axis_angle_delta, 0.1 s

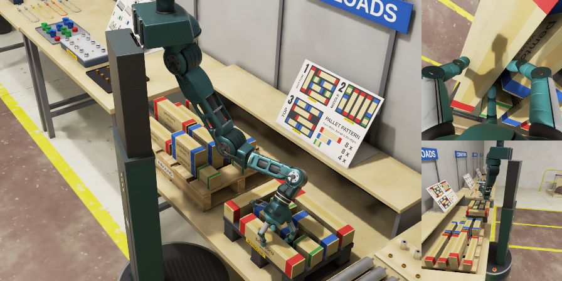R 285 -388 161, -2 -1 -100, 96 28 -2, 71, tips 0 -54 152, 34 19 151, -34 20 151. Base. Camera -377 -1626 1520, 27 78 -56, 94 -33 -1

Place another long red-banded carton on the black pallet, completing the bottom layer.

position: 0.0 0.3 2.0; rotation: 0.00 0.00 1.00 1.5; gripper: 7.8; thumb: 0.0 -0.3 0.0; index: 0.3 0.2 0.0; middle: -0.3 0.2 0.0
base: 0.0 0.0 0.0
